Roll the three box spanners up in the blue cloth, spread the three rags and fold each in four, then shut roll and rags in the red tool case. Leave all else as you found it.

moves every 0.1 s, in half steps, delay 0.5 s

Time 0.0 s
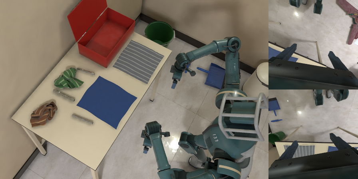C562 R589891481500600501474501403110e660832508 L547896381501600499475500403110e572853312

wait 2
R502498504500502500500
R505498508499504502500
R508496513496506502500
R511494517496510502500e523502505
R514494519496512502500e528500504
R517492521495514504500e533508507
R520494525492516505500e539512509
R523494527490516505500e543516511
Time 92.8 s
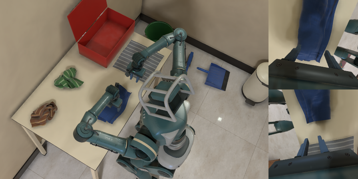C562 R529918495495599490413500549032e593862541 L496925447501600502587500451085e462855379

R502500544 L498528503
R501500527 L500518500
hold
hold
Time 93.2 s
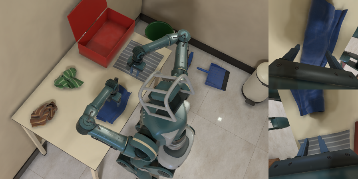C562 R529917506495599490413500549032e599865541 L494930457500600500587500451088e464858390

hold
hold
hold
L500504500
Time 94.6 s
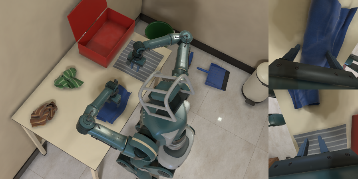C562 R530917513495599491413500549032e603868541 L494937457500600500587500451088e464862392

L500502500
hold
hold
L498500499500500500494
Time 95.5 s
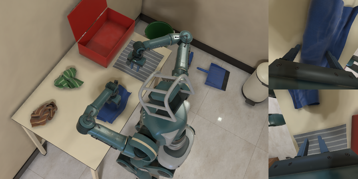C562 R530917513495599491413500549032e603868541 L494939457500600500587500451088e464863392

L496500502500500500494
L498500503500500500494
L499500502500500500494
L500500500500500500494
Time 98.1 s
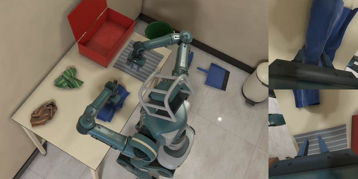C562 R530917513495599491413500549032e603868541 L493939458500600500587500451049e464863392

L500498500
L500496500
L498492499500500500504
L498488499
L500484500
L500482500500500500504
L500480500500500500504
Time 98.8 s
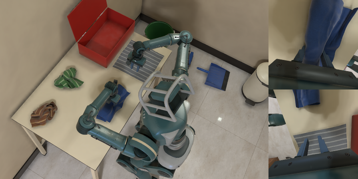C562 R530917513495599491413500549032e603868541 L493939458500600500587500451049e464863392

L498474499500500500504e505480496
Re501492498 L494472498500500500504
L491470496500500500504
L486470493500500500504
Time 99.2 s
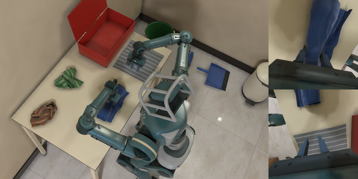C562 R530917513495599491413500549032e603868541 L493936458500600500587500451041e464862392

R500500500 L484474492500500500504
L490484493500500500504
L497496498500500500504
L500500500500500500504
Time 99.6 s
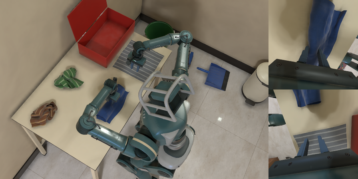C562 R530917513494599491413500549032e603867541 L492930458500600500587500451028e464858390

L500500500500500500504
L500500500500500500504
L500500500500500500504
L500500500500500500504
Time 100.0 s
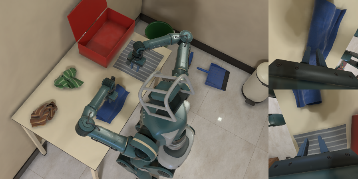C562 R530917513495599491413500549032e603867541 L490926456500600501587500451016e464856387

L500500500500500500504
L499500502500500500504
L496500502500500500490 B498500500
L492500505 B495500500
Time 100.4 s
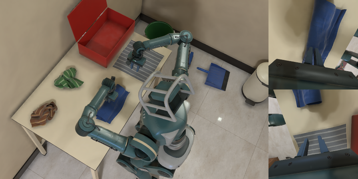C562 R530917513495599491413500549032e603867541 L490926456500600501587500451004e464856387

L490500505 B493500500
L486500507 B492500500
L482500510 B490500500
L481500511 B489500500
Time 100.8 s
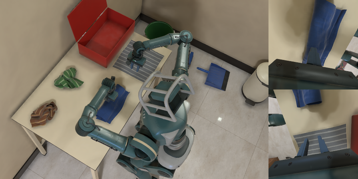C562 R530917513495599491413500549032e603867541 L489926456500600501587500451000e464856387

L480500513 B487500500
L477500514 B486500500
L475500512 B485500500
L474498514 B485500500
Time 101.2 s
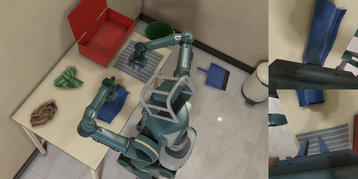C562 R532917512495599491413500549032e605867539 L489926456500600501587500451000e466857386

L473500516 B485500501
L473500516 B485500501
L474500514 B485500500
L476500515 B485500500
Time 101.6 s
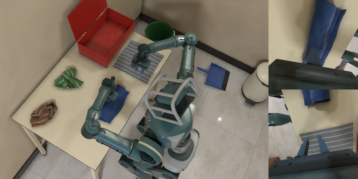C562 R538917509495599491413500549032e610867537 L490926456501600500587500451000e471858385

L477500514 B486500500
L478500512 B488500500
L482500510 B490500500
L485500509 B491500500
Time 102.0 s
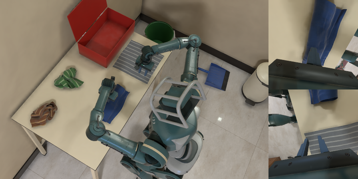C562 R543917505495599491413500549032e616867533 L489926456501600500587500451000e477860383

L487500508 B492500500
L490500505 B494500500
L493500503 B496500500
hold
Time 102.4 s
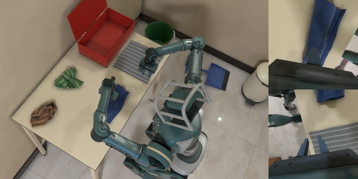C562 R548917502495599491413500549032e621867530 L490926456500600500587500451000e483861382

hold
hold
R490502489507486504505 L500500500500500500521
R479506477514474507510 L502498501500500500526
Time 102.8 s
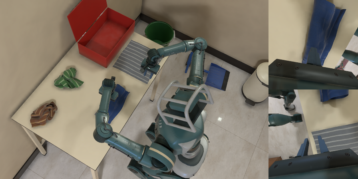C562 R551917501495599491413500549032e625867529 L490926456500600501587500451000e486862381

R474506474516470508500 L502498501
R474506474516468508505 L502498501500500500523
R474506474516470508500 L502498501
R475506472514470507505 L502498501500500500510
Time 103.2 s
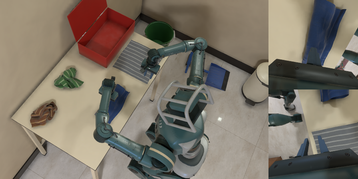C562 R551917501494599491412499548033e625867528 L490926456500600500587500451000e487862381

R475506472514470507500 L502500501
R474506474515468510504 L503500502500500500505
R474504474515468510500e467480493
R475504472516470508505e462480492 L502498501500500500505
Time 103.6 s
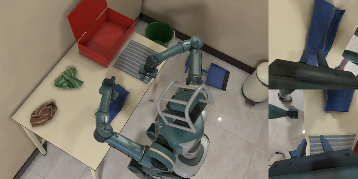C562 R545918495489599502404489525047e618864529 L490925456500600500587500451031e487861382

R473504473516470508500e459486493 L502498501
R473506473514470507505 L501498503500500500505
R475506472514470507500 L502500501
R474506471516470508505 L502500501500500500505
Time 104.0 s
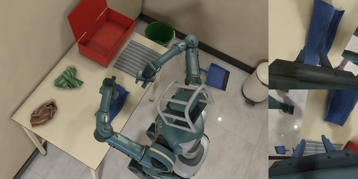C562 R540920489481598511402481500056e610861528 L491925456500600500587500451041e487861382

R470506469515470510500 L502498501
R467508466516470508506 L503498502500500500505
R465510465518470505500 L503498502
R460512462521472504505 L502498501500500500505
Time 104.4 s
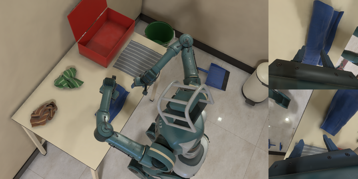C562 R534921483472595518406477475066e601858526 L491925457500600500587500451051e487861382

R456514462521472504500e428486460 L502498501
R457514460521472504505 L502500501500500500505
R455514459521472504500 L502498501
R455514459519474503506 L502498501500500500506
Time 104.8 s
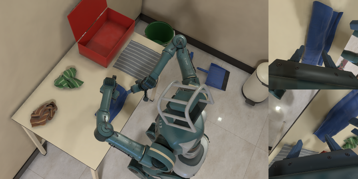C562 R527922476462590522416477451077e590856523 L491925457500600500587500451061e487861383

R457516460519474503500 L502498501
R459516461521472504503 L503500502500500500505
R465516465519476503500
R473516473515482503500 L502498501500500500505
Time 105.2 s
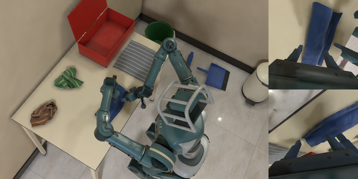C562 R517925467455585528429485431087e575854515 L492924457500600500587500451071e488861383

R482518484506490502500 L502498501
R491520492502496501500 L502498504499500502505
R496522499
R497520501 L502498501
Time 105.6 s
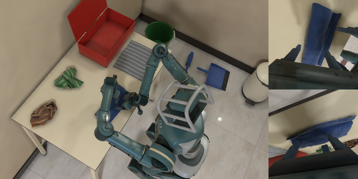C562 R507929458447579531445496416096e561854505 L492924458500600500587500451082e488861383

R498512499
hold
hold
hold
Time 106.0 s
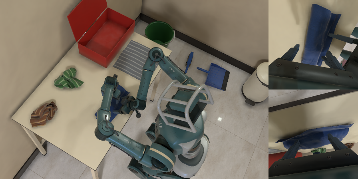C562 R504933455444576532451500413096e556856500 L493924458500600500587500451092e488860384

R502502501
R503508499
R503512499
R501512498
R501510498
R503512499
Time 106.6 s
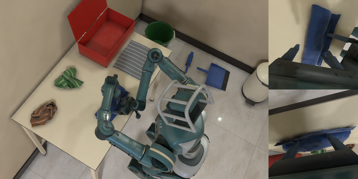C562 R503935455444576532451500413096e555858500 L493923458500600500587500451092e488860384

R502510501
R502508501
hold
hold
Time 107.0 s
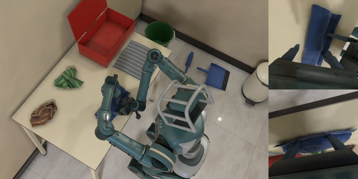C562 R504937455444576532451500413096e554859499 L493923458499600500587500451092e488860384

R503506499
R507506497
R508506495
R510506495
R509508497
R509508497
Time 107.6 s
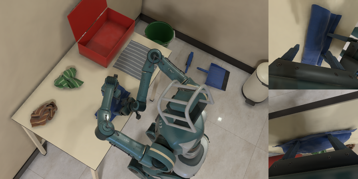C562 R504937455443576532451499413096e554860500 L493923458499600500587500451092e488860384

R509508497
R509506497
R509508497
R510508495
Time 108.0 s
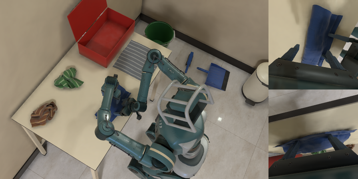C562 R505937454443576532451499413096e554860499 L493923458500600500587500451092e488860384

R512506496
R511508498
R509508497
R509506497
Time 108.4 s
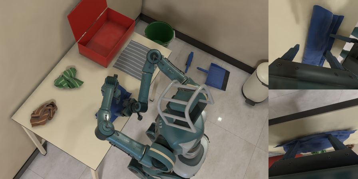C562 R506937453443576532451499413096e554860499 L493923458499600500587500451092e488860384

R509508497
R509508497
R509508497
hold
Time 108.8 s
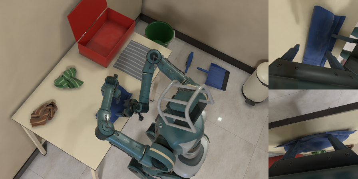C562 R508937452443576532451499413096e553860499 L493923458499600500587500451092e488860384

hold
hold
R506506499
R507508497
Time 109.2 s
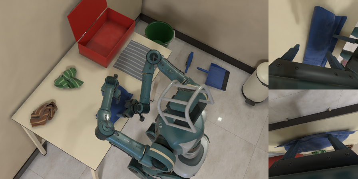C562 R509937451443576532451499413096e553860498 L493923458499600500587500451092e488860384

R508508498
R509506497
R509506497
R509508497
R509506497
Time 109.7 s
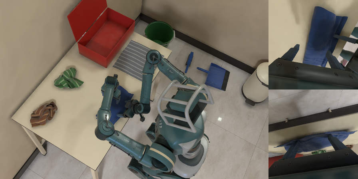C562 R510937451443576532451499413096e553860498 L493923458500600500587500451092e488860384

R509506497
R509508497
R509508497
R509506497
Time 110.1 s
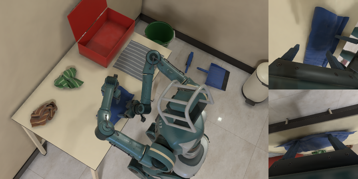C562 R511937450443576532451499413096e552860497 L493923458500600500587500451092e488860384

R509506497
R509508497
R509506497
R509506497
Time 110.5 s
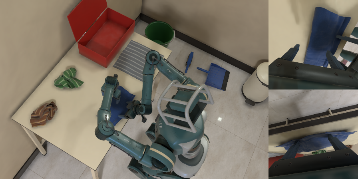C562 R513937450443576532451499413096e552860497 L493923458499600500587500451092e488860384

R508508495
R507508497
hold
hold
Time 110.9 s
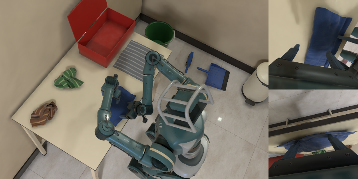C562 R514937449443576532451499413096e552860496 L493923458500600500587500451092e488860384

L509526494499500497494
L518548488
L517552489
L510540495
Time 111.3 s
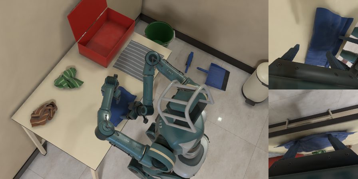C562 R515937448443576532451499413096e551860496 L493923458499600500587500451092e488860384

L505524496
L501508498
hold
hold
